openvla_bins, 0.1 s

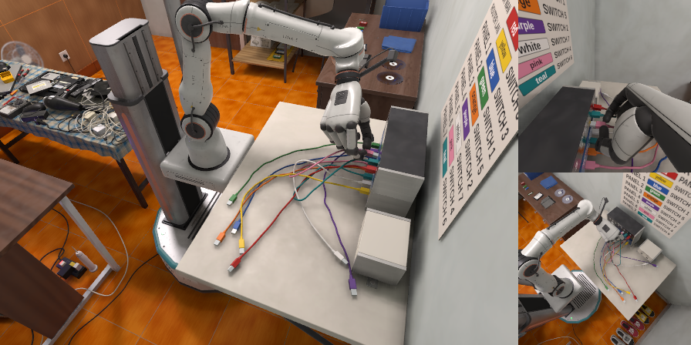R 286 -49 820, 44 81 38, -57 58 -59, 0, tips 24 52 154, 26 82 156, 9 64 89, -14 60 80, -31 60 72. Base. Camera 698, -5 -68 -73

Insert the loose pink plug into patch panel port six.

129 128 128 129 127 129 0 128 128 128 128 128 128 128 128 128 128 128 128 128 128 128 128 128 128
